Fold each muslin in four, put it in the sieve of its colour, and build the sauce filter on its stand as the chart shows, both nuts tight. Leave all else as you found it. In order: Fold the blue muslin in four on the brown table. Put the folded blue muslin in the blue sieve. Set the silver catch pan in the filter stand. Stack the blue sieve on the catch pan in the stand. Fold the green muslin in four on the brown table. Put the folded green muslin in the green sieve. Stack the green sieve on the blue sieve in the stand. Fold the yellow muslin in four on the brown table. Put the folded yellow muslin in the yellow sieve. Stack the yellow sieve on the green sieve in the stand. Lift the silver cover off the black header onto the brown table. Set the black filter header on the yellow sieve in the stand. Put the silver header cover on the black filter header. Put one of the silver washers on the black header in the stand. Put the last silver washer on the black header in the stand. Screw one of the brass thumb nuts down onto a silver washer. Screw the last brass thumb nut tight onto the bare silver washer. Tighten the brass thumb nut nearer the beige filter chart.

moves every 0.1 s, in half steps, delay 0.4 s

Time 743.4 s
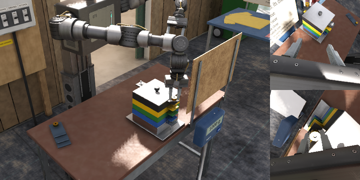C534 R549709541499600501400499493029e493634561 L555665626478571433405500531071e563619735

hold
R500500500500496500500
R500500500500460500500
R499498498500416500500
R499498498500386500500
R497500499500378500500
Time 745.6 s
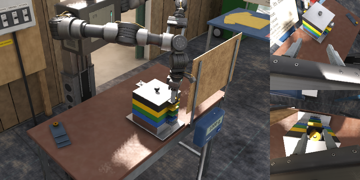C534 R549709541499600499459499409044e490628554 L555665626478571433405500531071e563619735

hold
hold
hold
R500500500500500500495
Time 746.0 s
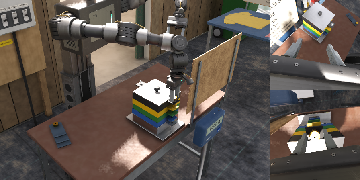C534 R549709540499600499439499421044e490627554 L555665626478571433405500531071e563619735

hold
hold
R497498499500500500495
R497498499500500500495
R499498498500500500495
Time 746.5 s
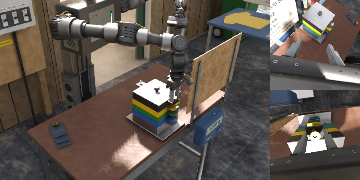C534 R549709541499600499439499421044e490628554 L555665626478571433405500531071e563619735

R500500500500500500495
R500500500500500500495
R500500500500500500495
hold
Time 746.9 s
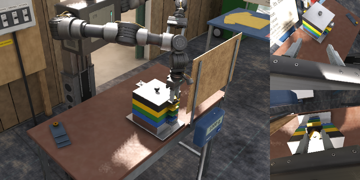C534 R549709541499600499439499421032e490627553 L555665626478571433405500531071e563619735

R500500500500500500495
hold
hold
hold
hold
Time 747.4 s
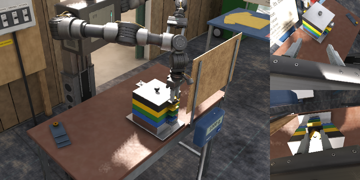C534 R549709541499600499439499421029e490628554 L555665626478571433405500531071e563619735

R500500500500514500500
R500500500500540500500
R500500500500560500500
R500500500500568500500
R500500500500568500500
R500500500500570500500
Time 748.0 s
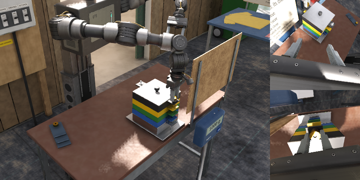C534 R549709541499600499437499422029e490628554 L555665626478571433405500531071e563619735

R499500498500556500500
R499500498500530500500
hold
hold
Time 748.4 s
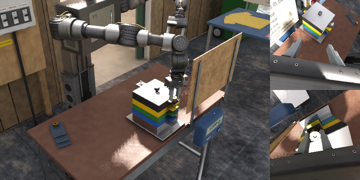C534 R549709541498600500410499455029e492631557 L555665626478571433405500531071e563619735

R499500498500500500515
hold
hold
hold
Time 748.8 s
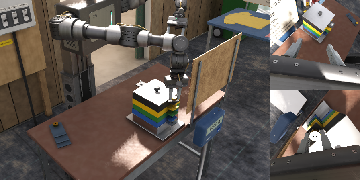C534 R549709541498600501402499480029e493633559 L555665627478571433405500531071e563619735

hold
hold
Re496492488
R500500500499500498500
